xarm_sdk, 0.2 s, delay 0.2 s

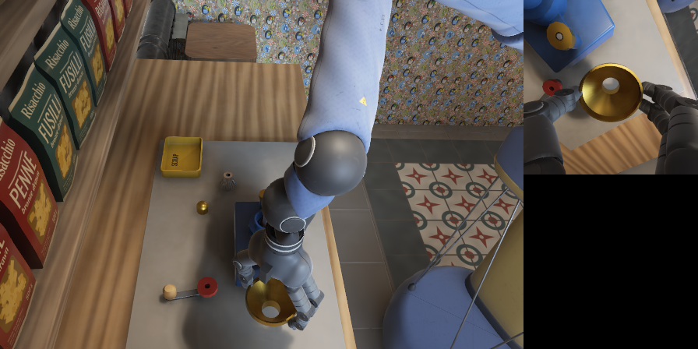R 843 5 116, 0 0 -100, -56 83 0, 91, tips 0 -58 177, 15 55 178, -15 55 178. Camera 1049 345 843, -29 -63 -72, -93 36 7
arm.set_servo_cartesian([843.5, 4.5, 116.2, 179.9, -0.3, -146.0])
arm.set_gripper_position(508)
arm.move_thumb(0.0, -58.3, 176.9)
arm.move_index(15.2, 55.4, 178.1)
arm.move_middle(-15.2, 55.1, 178.1)

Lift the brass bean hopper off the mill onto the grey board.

arm.set_servo_cartesian([844.2, 6.6, 83.3, 179.9, 0.3, -145.2])
arm.set_gripper_position(428)
arm.move_thumb(0.0, -41.9, 175.9)
arm.move_index(15.2, 42.6, 177.2)
arm.move_middle(-15.2, 42.3, 177.2)
